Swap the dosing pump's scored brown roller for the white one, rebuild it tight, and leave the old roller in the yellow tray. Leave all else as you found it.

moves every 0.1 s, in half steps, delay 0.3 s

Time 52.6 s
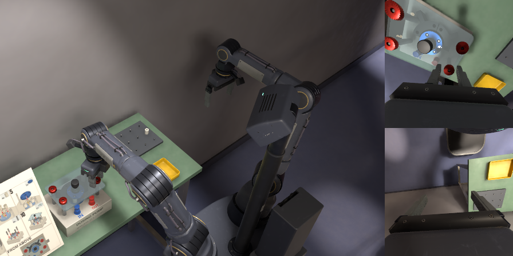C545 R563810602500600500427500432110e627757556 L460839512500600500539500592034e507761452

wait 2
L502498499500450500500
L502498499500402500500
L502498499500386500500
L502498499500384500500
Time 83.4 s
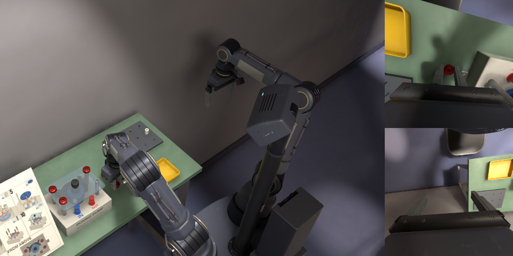C545 R563810602500600500427500432110e627757556 L475868530500600500431500428025e496765469

hold
hold
L502498499500500500513
hold
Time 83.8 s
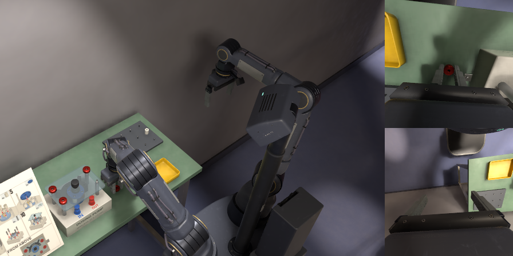C545 R563810602500600500427500432110e627757556 L475870530500600500429500429025e496766469

hold
hold
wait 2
L499496498
L499484498
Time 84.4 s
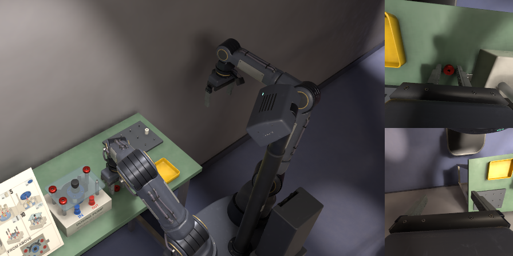C545 R563810602500600500427500432110e627757556 L475870530500600500429500429038e496766470

L501468497500506500500
L502448499500538500500
L502432499500572500500
L502422499500592500500
L499416498500604500500
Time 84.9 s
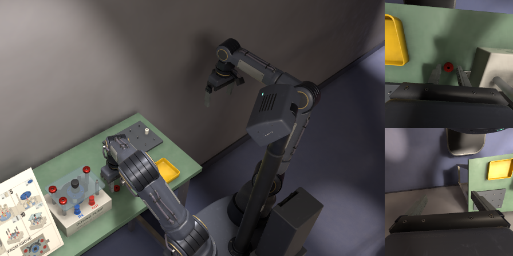C545 R563810602500600500427500432110e627757556 L475864530500600500421500439038e498764466

L499414498500606500500
L497412499500610500500
L486418496500606500500
L470426491500606500500
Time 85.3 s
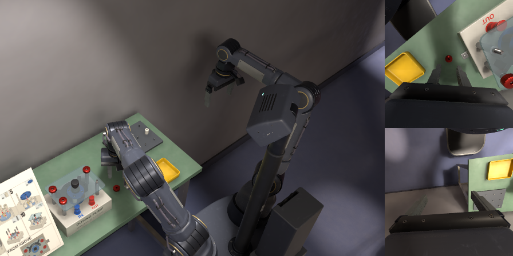C545 R563810602500600500427500432110e627757556 L475846530500600500400500509038e502762460

L448446484500608500500
L430466480500610500500e470516500
L423490478500606500500
L423508480500604500500
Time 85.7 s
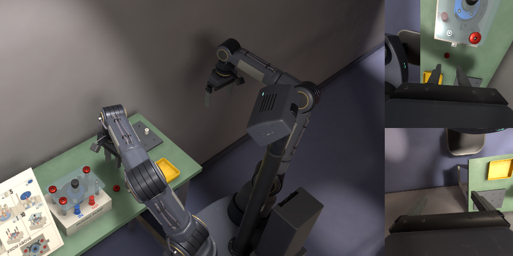C545 R563810602500600500427500432110e626757556 L468830528500600500438500579038e502762457

L437524483501596502500
L456538488501582502500
L478542491501550502500
L495536498501518502462
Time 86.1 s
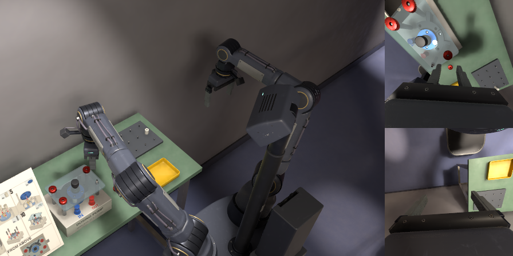C545 R563810602500600500427500432110e627757556 L454830524501600500502500600038e496766458

L502518499
hold
hold
hold
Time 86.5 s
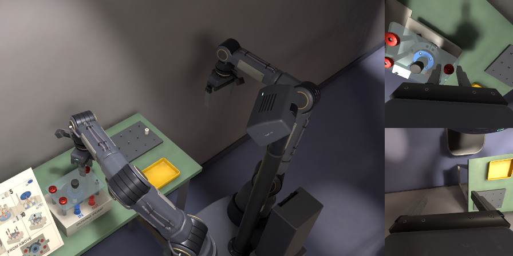C545 R563810602500600500427500432110e627757556 L449838523500600500532500595038e491769458

hold
hold
hold
L502500499500452500500
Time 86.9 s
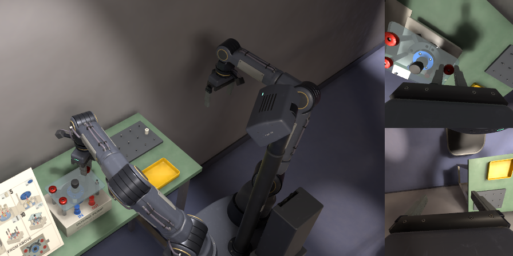C545 R563810602500600500427500432110e627757556 L449838523500600500532500595025e492768458

L502500499500402500500
L502500499500384500500
L502500499500382500500
L502500499500386500500
L502500499500384500500
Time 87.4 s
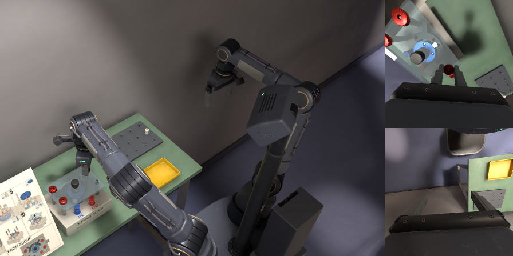C545 R563810602500600500427500432110e627757556 L449838523500600500475500597025e493767459

L502500499500384500500
L501500502500382500500
L501500502500384500500
L501500502500384500500
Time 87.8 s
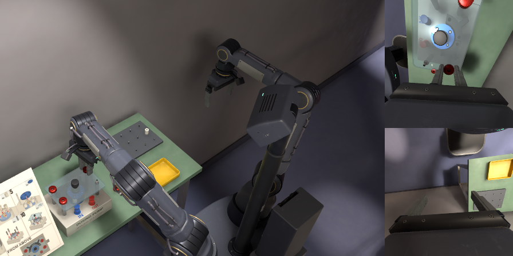C545 R563810602500600500427500432110e626757556 L449838523500600500409500542025e496766461

L501500502500384500500
L498500501502384499500
L498500501502384499500
L498500501500384500500e501498504
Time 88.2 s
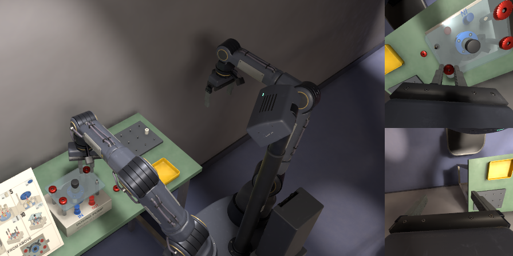C545 R563810602500600500427500432110e626757556 L450838523500600499409500458025e497764463

L498500501500384500500
L498500501500382500500
L498500501501384502500
L497500499501386502500
